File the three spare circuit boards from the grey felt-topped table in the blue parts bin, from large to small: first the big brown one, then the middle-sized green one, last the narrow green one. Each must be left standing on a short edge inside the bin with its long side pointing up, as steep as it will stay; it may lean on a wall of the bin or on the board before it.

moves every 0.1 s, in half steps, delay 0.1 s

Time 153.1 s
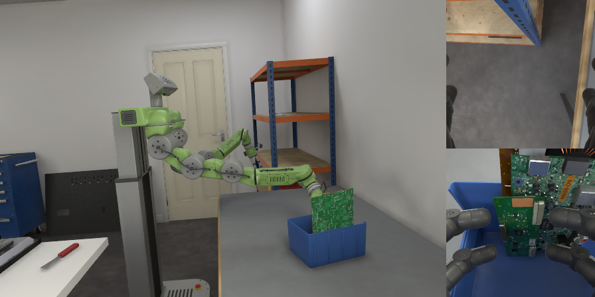C509 R596621496526555421405499468047t519468631i518531631m482530630r482469631e503578554 L552612733537591521505520402126t518574647i518426647m482426647r482574647e467584685

R478454561t499494508i500509511m500510512r500490512
R477448569t500488515i500512515m500513515r500487515
R477440572t500483512i500516511m500516511r500484511
R477436572t500481507i500517505m500517505r500483505
R479436565m500512502
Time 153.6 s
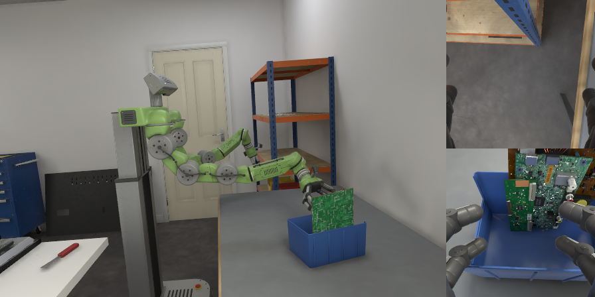C509 R591608513526555421405499468073t518456645i518545645m482545645r482455645e497582563 L552612733537591521505520402126t518574647i518426647m482426647r482574647e467584685

R481440558
R485446550i500503500
R487456540m500501500
R491472523
hold
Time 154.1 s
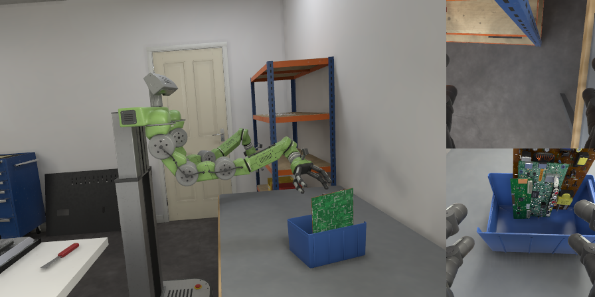C509 R586593528526555421405499468099t518443647i518557646m482557647r482443646e495577570 L552612733537591521505520402126t518574647i518426647m482426647r482574647e467584685

hold
hold
hold
hold
R500500497
hold
